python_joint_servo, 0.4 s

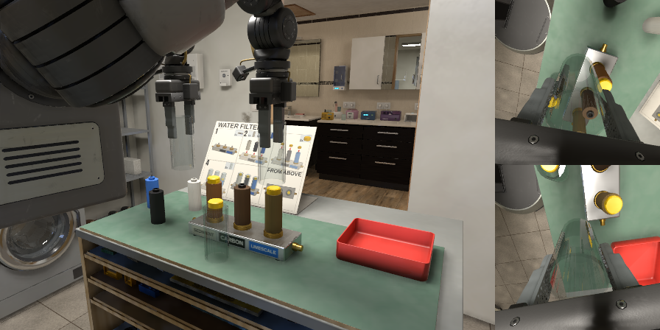R joints 126 18 -116 114 -64 25 -102, 467 -135 296, 1 0 -100, 96 27 1, 56. L joints 124 17 -108 123 -66 23 122, 419 109 295, 1 0 -100, 96 28 1, 56. Torso joints 803. Base. Camera -55 -561 402, 71 67 -23, 69 -73 -1
right.servo_j([2.194, 0.313, -2.017, 1.990, -1.114, 0.440, -1.773])
right.gripper.move(0.056)
left.servo_j([2.172, 0.290, -1.888, 2.141, -1.144, 0.404, 2.128])
left.gripper.move(0.056)
torso.move(0.803)
base.move(0.000, 0.000, 0.000)

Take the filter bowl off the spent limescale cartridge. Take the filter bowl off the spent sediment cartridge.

right.servo_j([2.078, 0.373, -2.026, 2.146, -1.102, 0.258, -1.410])
right.gripper.move(0.047)
left.servo_j([2.055, 0.285, -1.911, 2.299, -1.117, 0.220, 1.982])
left.gripper.move(0.047)
